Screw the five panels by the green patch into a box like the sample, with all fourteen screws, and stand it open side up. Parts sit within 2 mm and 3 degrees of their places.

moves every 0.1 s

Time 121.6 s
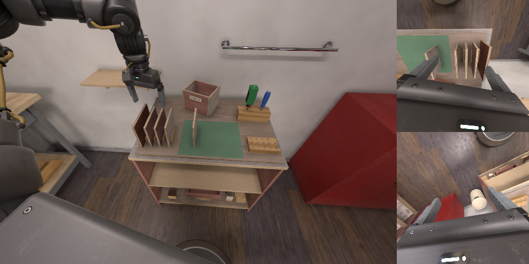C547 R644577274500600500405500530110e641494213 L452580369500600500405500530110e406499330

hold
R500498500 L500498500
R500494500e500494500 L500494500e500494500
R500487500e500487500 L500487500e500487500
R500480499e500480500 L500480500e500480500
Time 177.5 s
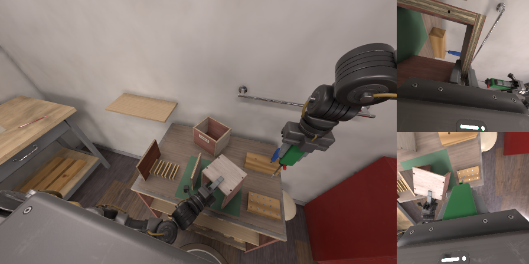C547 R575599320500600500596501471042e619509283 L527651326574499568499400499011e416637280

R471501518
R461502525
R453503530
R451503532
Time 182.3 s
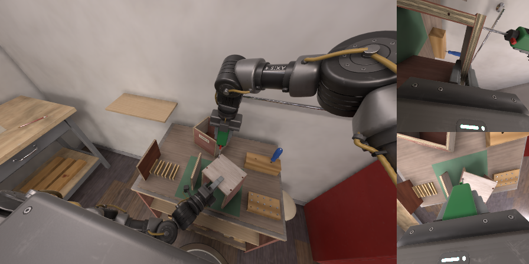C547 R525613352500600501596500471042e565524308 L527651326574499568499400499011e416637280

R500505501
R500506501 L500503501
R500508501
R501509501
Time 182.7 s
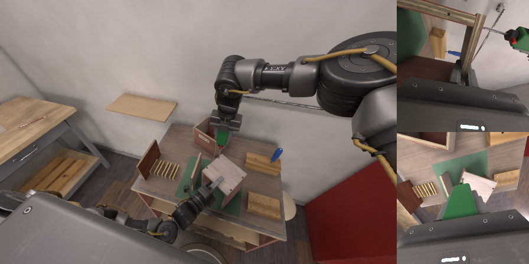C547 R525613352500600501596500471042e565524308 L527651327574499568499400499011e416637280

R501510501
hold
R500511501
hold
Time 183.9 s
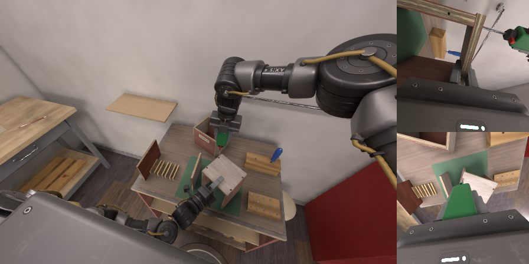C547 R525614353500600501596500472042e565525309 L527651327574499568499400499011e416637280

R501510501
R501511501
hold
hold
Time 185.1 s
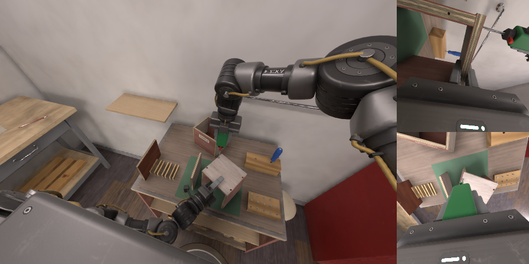C547 R525615353500600501596501472042e565525309 L527651327574499568499400499011e416637280

hold
hold
R501511501
hold
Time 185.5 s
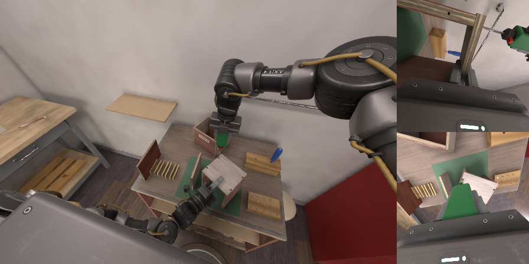C547 R525615353500600501596500472042e565525309 L527651327574499568499400499011e416637280

R501511501
hold
R500511501
hold
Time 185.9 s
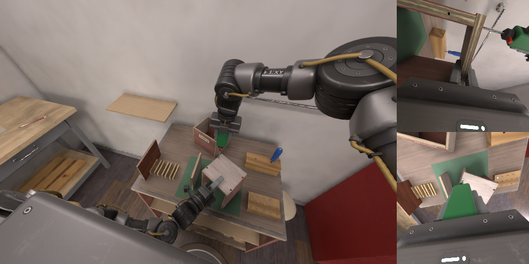C547 R525616353500600501596501472042e565526309 L527651327574499568499400499011e416637280

R500511501
hold
R501511501
hold
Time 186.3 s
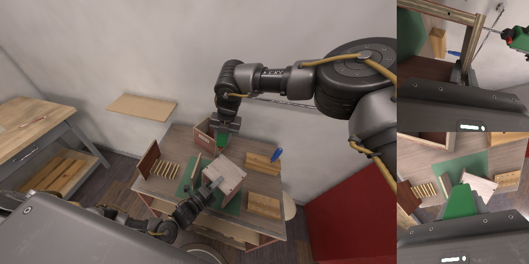C547 R525616353500600501596500472042e565526309 L527651327574499568499400499011e416637280

R501512501
hold
hold
R500512501
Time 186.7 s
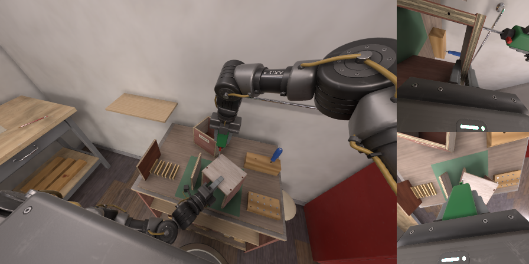C547 R525616353500600501596501472042e565526309 L527651327574499568499400499011e416637280

hold
hold
R501512501
hold
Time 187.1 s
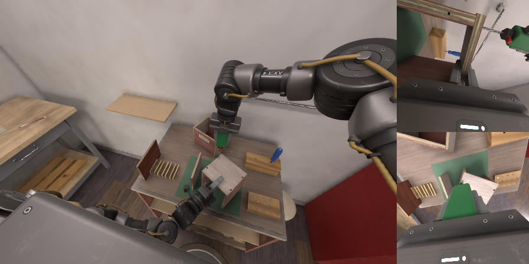C547 R525616353500600501596500472042e565526309 L527651327574499568499400499011e416637280

hold
R500512502
hold
R500512501
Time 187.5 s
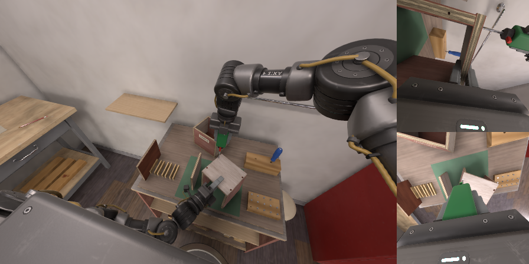C547 R525616353500600501596500472042e565526309 L527651327573500568500400500011e416637280

hold
hold
hold
hold
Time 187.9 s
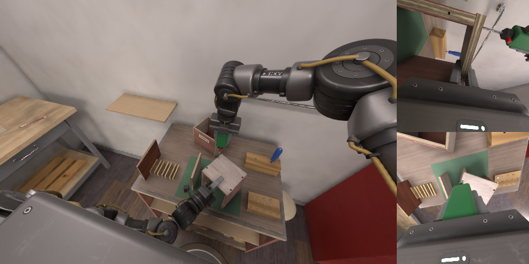C547 R525617353500600501596500472042e565526309 L527651327573500568500400500011e416637280

hold
hold
hold
hold
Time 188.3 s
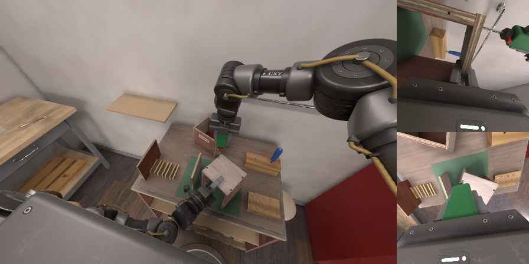C547 R525617353500600501596500473042e565526309 L527651327574500568500400500011e416637280

hold
hold
R500508501
R501502500 L500503501
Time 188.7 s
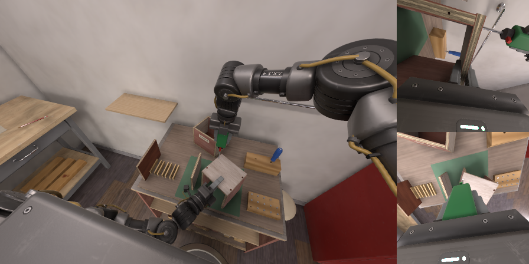C547 R525617352500600501596500472042e565526309 L527651327574500568500400500011e416637280

R502493498 L500503500
R506482494
R516475484
R525474476
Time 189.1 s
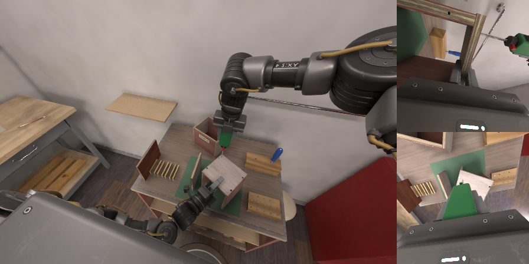C547 R529610348500600501596500471042e570522307 L527651326574500568500400500011e416637279

R535480468
R541487463e553482483
R544497460e554490482
R542507460e551498482
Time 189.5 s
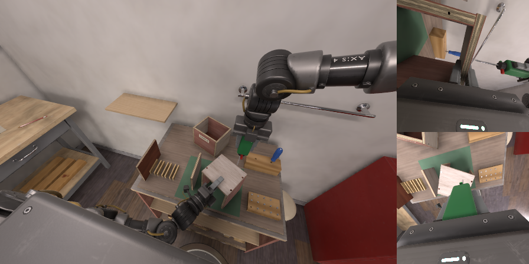C547 R545606333500600501596501471042e590515301 L527651326574500568500400500011e416637279

R539518462e546508485
R537529466e540517488
R532539471e534525492
R527546475e527531495
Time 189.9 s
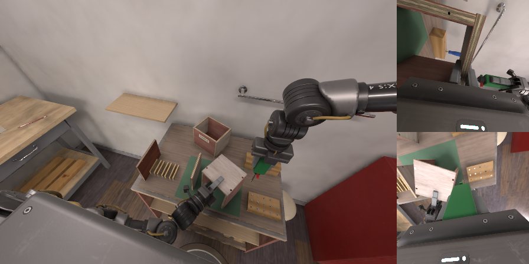C547 R559619320500600501596501471042e608521296 L527651326574500568500400500011e416637279

R520550481e519536499
R516553485e514540501
R512553489e507540503
R509549492
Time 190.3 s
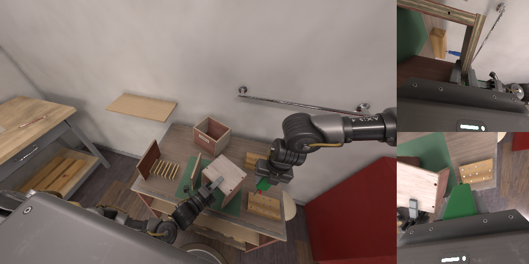C547 R565641314500600500596500471042e614537296 L527651326574500568500400500011e416638279

R505536496
R502521498
R500508500
R500502500
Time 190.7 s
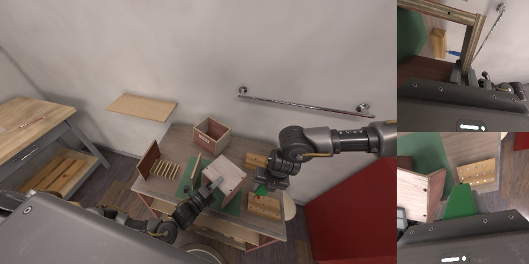C547 R566649313500600501596501471042e614546296 L527651326574500568500400500011e416637279

hold
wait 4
R500499502
hold
hold
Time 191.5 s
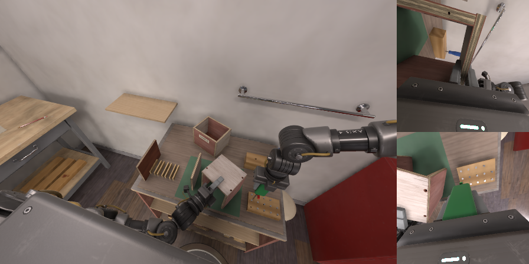C547 R566649313500600500596500471042e614546296 L527651326574500568500400500011e416637279

R500500500
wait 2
R500501500
R500503500
R500506500
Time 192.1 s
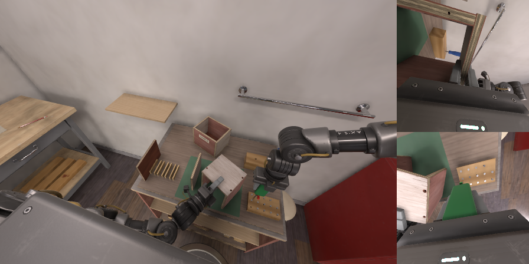C547 R566650313500600500596500471042e614546296 L527651326574500568500400500011e416637279

R500508500
R501508501
R501506502
R501507501 L500503501
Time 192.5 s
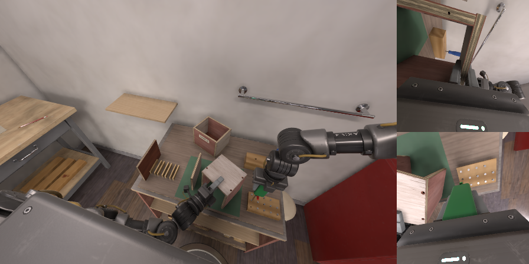C547 R567652314500600500596501471042e615548297 L527651326574499568499400499011e416637280

hold
R501505500
R501501500
R500490500 L500503500
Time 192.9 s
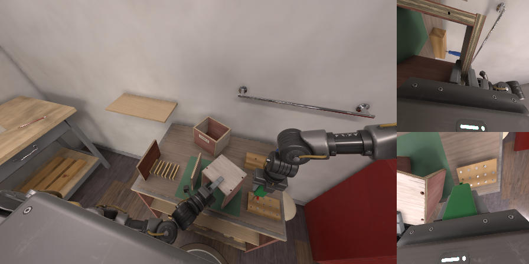C547 R566652313500600501596501471042e614548297 L527651326574500568500400500011e416637279

R500476500
R499460501e501466497
R498450501
R495443504
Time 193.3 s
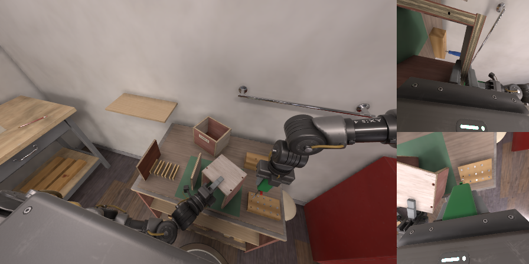C547 R566636313500600501596501471042e615537295 L527651326574500568500400500011e416637279

R493441505
R490442508
R485444511e487458494
R477453517e477465501
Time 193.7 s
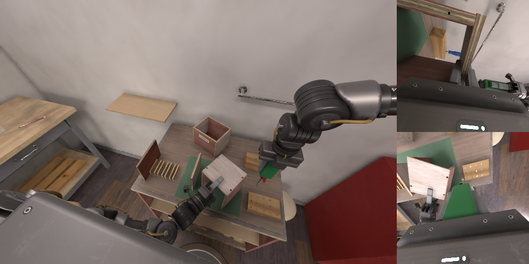C547 R561612317500600501596500471042e612520293 L527651326574500568500400500011e416637279

R471465522e471475507
R471481522e470488511
R476493519e475497511
R486500511e485502508
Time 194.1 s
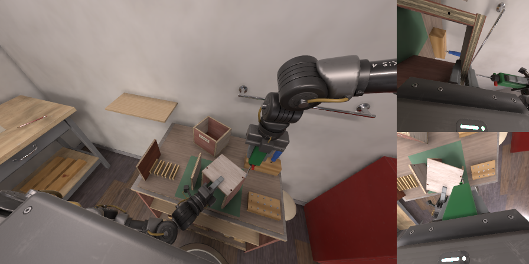C547 R550606325500600500596500471042e601513296 L527651326574500568500400500011e416637279

R495501505e494500503
hold
hold
hold
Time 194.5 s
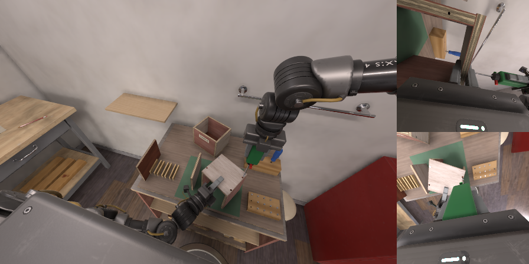C547 R550606325500600500596500471042e599514297 L527651326574500568500400500011e416637279

hold
R500501501
R500503501
R500506501
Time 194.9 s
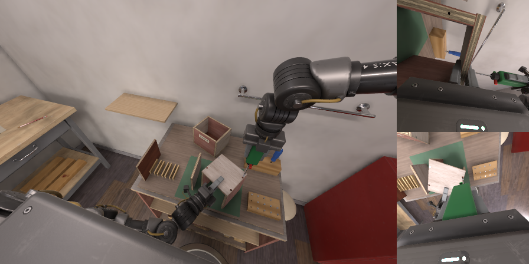C547 R550607326500600500596500471042e599514297 L527651326574500568500400500011e416637279

R500509501
R500510501
R500510501
R500508501
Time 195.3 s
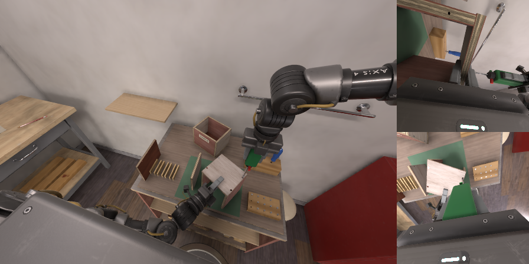C547 R550611326500600500596500471042e599517298 L527651326574500568500400500011e416637279

R500506501
R500503501
hold
R501503500
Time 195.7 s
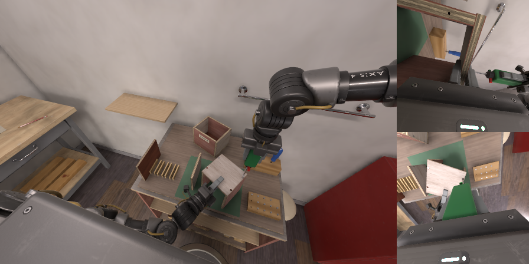C547 R550612326500600501596501471042e599518299 L527651326574500568500400500011e416637280

hold
hold
hold
R500504501
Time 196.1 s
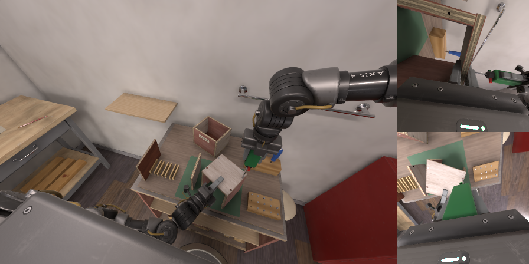C547 R550612326500600501596500471042e599518299 L527651326574500568500400500011e416637280

hold
R501505501
hold
hold
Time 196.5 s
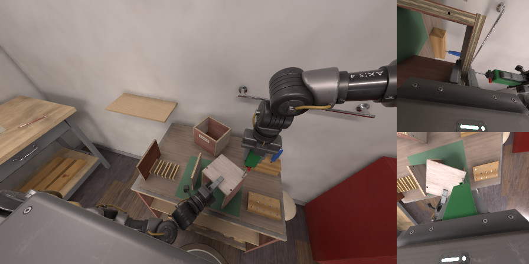C547 R550612326500600500596500471042e599518299 L527651326574499568500400500011e416637280

R501505501
hold
hold
R500506501 L500503501
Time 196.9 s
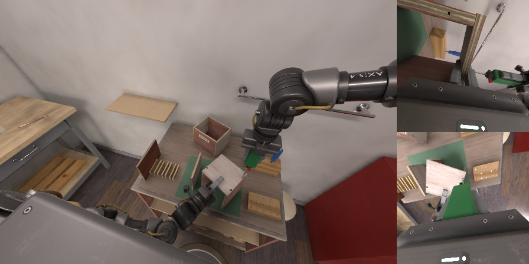C547 R550613326500600500596500471042e599518299 L527651326574500568500400500011e416637280

R501507501
R501508501
R501509501
R501510501
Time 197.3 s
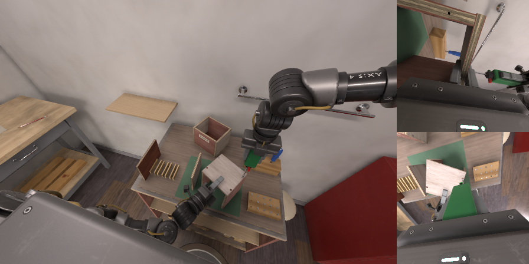C547 R550613326500600501596500472042e599519300 L527651327574499568500400500011e416637280

R501510502
R501511502
hold
hold
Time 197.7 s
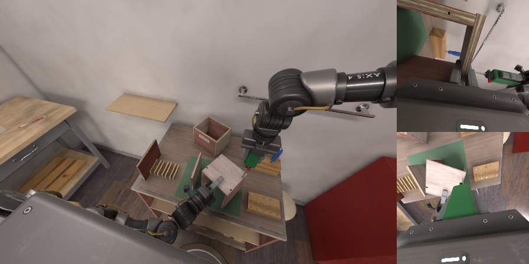C547 R550613327500600501596500472042e599519300 L527651327574499568500400500011e416637280

hold
R501510501
R501510501
R501510501
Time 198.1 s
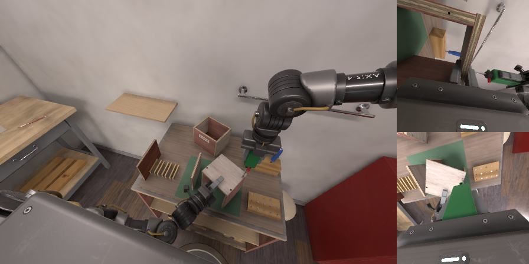C547 R550614326500600501596500472042e599519300 L527651327574499568500400500011e416637280

hold
R501510501
hold
R501510501
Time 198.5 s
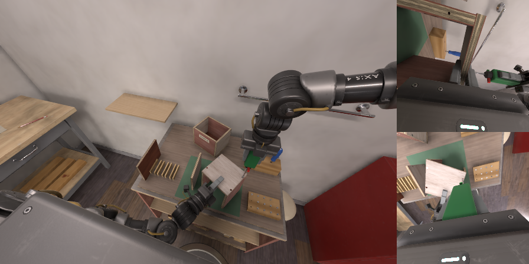C547 R550614326500600501596500472042e599520300 L527651327574499568500400500011e416637280

hold
R501510502
hold
R501510501
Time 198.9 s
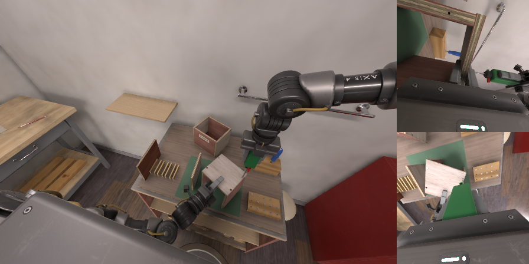C547 R550614327500600501596500472042e599520300 L527651327574499568500400500011e416637280

R501510501
hold
hold
R501510501
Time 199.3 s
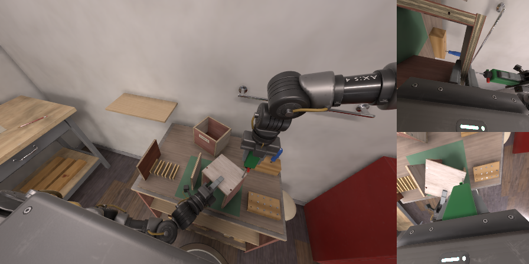C547 R550615326500600501596500472042e599520300 L527651326574499568500400500011e416637280

R501510501
hold
R502510501
hold
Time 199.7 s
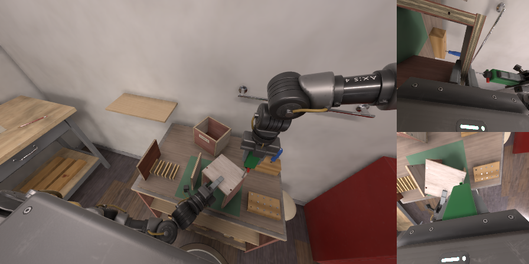C547 R550615326500600501596500472042e599520300 L527651327574499568500400500011e416637280

R501511501
hold
hold
R502511502
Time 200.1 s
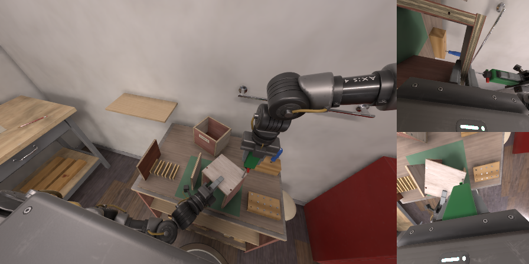C547 R550615326500600501596500472042e599520300 L527651327574499568500400500011e416637280

hold
hold
R501511501 L501503502
hold
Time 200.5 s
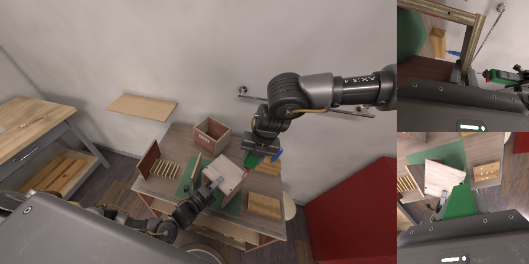C547 R550615327500600501596500472042e599521301 L527651327574500568500400500011e416637280

R501511501
hold
R502511502
hold
